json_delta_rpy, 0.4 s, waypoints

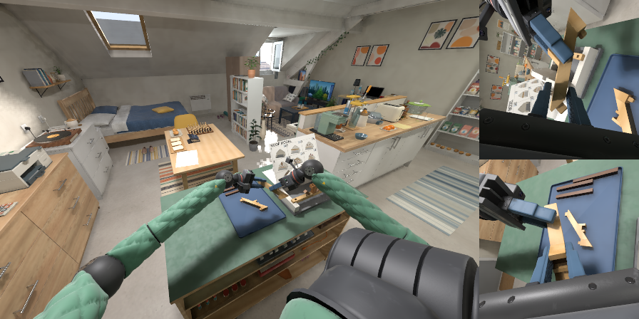R 516 -546 1064, 58 41 -71, 20 -91 -36, 22. L 573 -528 1063, -32 -88 -34, -2 36 -93, 26. Base. Camera 132 -62 1610, 68 -50 -54, -59 -81 0

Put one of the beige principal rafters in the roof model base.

{"right": {"position": {"x": -11.2, "y": -35.5, "z": 4.7}, "rotation": {"roll": 0.3, "pitch": 0.5, "yaw": -1.0}, "grip": 0.00}, "left": {"position": {"x": 10.5, "y": 35.8, "z": 15.3}}}
